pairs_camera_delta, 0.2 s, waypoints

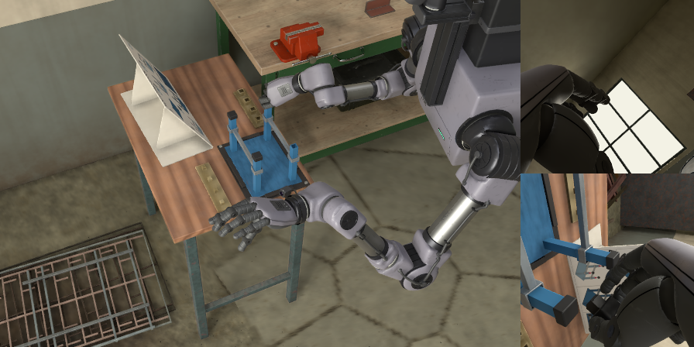R 38 -252 1962, -31 -15 94, -84 51 -19, 24, tips 18 36 122, 24 81 123, 5 69 127, -11 40 60, -27 37 54. L -63 128 1252, -76 65 0, 42 49 76, 96, tips 15 12 123, 26 -105 124, 5 -106 125, -16 -106 122, -40 -102 103. Base. Camera 1569, 1 -65 -76

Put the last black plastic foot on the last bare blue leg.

R: position x=-1 y=-2 z=+0 rotation rx=+0.1 ry=-0.1 rz=+0.1 grip=-15 thumb thumb_x=-2 thumb_y=+21 thumb_z=-9 index index_x=+0 index_y=+0 index_z=+0 middle middle_x=+0 middle_y=-22 middle_z=-9 ring ring_x=+0 ring_y=+0 ring_z=+0 little little_x=+0 little_y=+0 little_z=+0 | L: position x=-1 y=-1 z=+0 rotation rx=+0.1 ry=-0.1 rz=+0.1 | base forward=-27 left=+47 turn_left=+0.1
